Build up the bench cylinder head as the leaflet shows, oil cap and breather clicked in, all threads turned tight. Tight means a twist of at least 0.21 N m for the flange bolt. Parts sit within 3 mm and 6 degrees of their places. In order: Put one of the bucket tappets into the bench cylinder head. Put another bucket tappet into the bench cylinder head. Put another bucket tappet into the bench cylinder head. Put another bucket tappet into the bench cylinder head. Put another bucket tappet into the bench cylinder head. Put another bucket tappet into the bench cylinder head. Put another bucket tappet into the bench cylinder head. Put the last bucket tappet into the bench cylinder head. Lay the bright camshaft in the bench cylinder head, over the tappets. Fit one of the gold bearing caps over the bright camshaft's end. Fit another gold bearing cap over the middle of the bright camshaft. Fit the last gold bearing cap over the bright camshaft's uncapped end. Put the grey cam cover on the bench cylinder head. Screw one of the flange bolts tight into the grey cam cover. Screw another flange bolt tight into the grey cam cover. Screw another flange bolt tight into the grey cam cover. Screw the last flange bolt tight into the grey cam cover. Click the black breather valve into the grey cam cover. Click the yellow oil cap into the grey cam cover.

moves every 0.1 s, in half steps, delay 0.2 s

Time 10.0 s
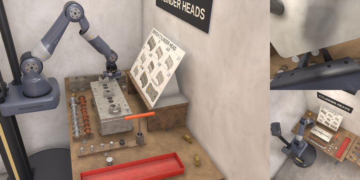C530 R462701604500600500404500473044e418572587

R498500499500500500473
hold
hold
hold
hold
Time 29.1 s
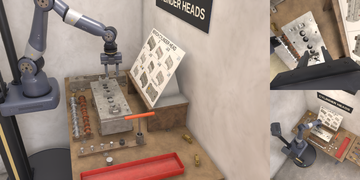C530 R468653563499600500599501511044e395552564

R524492602502516501500
R533492602501516498500
R537492600501514498500
R543492596502514501500
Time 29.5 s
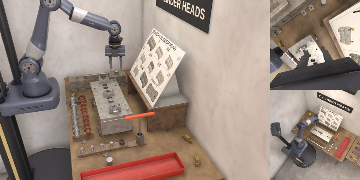C530 R474651589500600499600500497044e400555573

R548494594502514501500
R551502589501514498500
R553510585501514498500
R548526576500514500500
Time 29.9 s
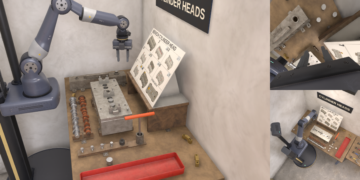C530 R484651607499600500599501488044e410564582

R540542567500512500500
R531558554501508498500
R522568536501506498500
R513576522
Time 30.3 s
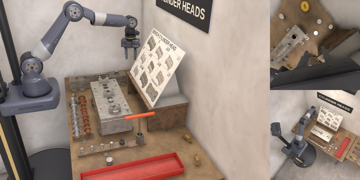C530 R494658623499600499598501479044e421576592

R508576511503502499500
R503576504
R500574500
R498574499
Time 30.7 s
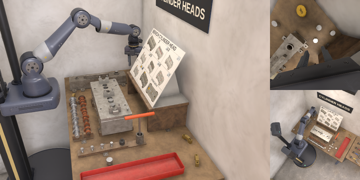C530 R497675628499600500597501476044e426585595

R499570497
R499552497
R497532496
R496514498
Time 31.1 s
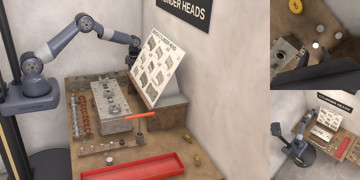C530 R497691628499600500597501476044e430591597

hold
hold
hold
hold
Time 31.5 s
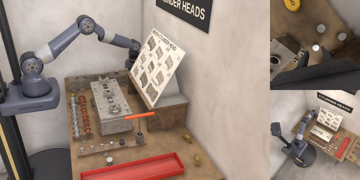C530 R497694628499600500597501476044e430592597

hold
R499498497
hold
R499498497
R499498497
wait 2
R501514498
R502530496
R502536496
R500534496
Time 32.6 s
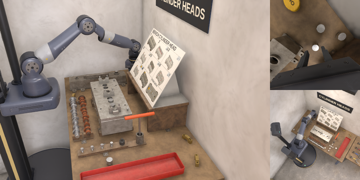C530 R497696628499600500597501476044e431594597

R499520497499500497500
hold
hold
hold
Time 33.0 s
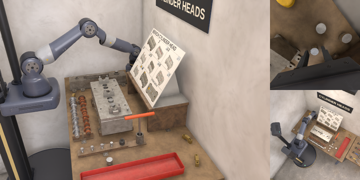C530 R497702627500600500597500476044e432597598

R498498499500500500473
hold
hold
hold
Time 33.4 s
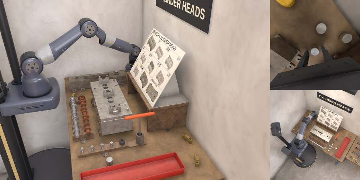C530 R497702627500600499597500476035e432597598

hold
hold
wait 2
R499484497
R499466497
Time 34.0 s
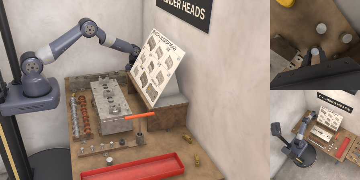C530 R497702628500600499597500476026e432597598

R499438497
R498414499
R498398499
R496390495
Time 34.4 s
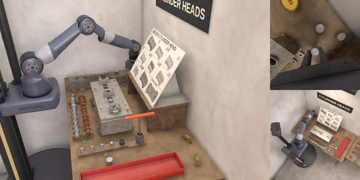C530 R497689627501600500597499476026e429590597

R488390487500496500500
R481392477500494500500
R466404460499492502500
R452422444499490502500
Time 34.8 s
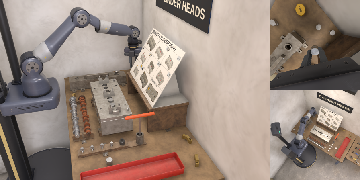C530 R495666625501600500598499478026e422578593

R437446430502486501500
R431470420500484500500
R430486413500482500500
R433494407499480502500
